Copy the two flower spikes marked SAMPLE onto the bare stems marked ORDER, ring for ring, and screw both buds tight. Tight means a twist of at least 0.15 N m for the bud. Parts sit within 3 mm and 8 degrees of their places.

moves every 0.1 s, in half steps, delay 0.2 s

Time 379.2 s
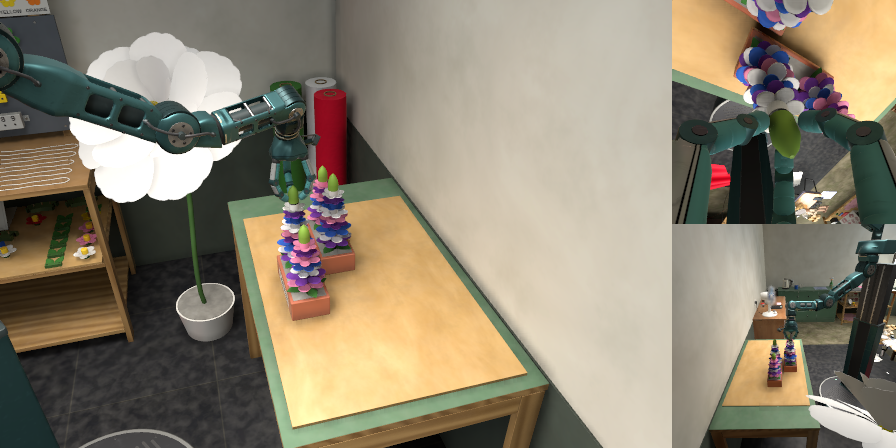C534 R471679550508597478533476409031t500476652i520512653m479512652e416617511

R499502496500388502500
R500500498500386502500
R500500498500386500500
R498500498502388500500
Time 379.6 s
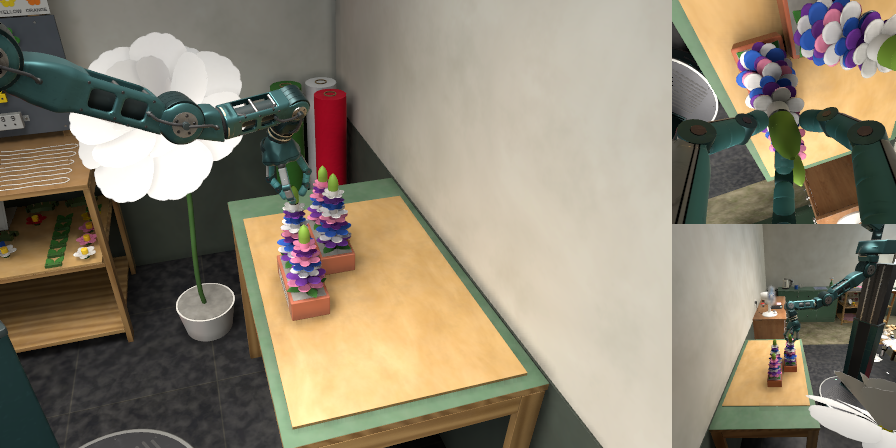C534 R471680549521597488585476452033t500475652i521512653m479512652e418612513

R498500498500388500500m499500500
R500498498500388500500
R500500498500388500500
R502500498500386500500
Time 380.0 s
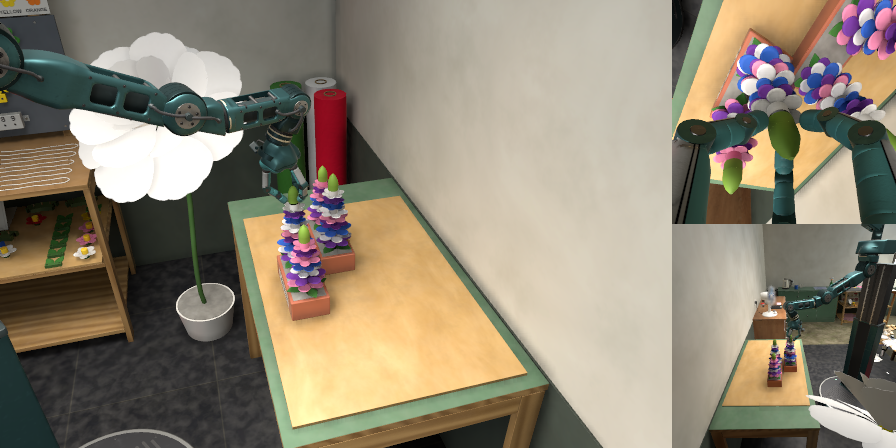C534 R471680549522597509590476538033t500475652i522512653m478512652e420609515

R502502498500386500500
R502500500498388500500
R502500500498388500500
R502500502500388500500
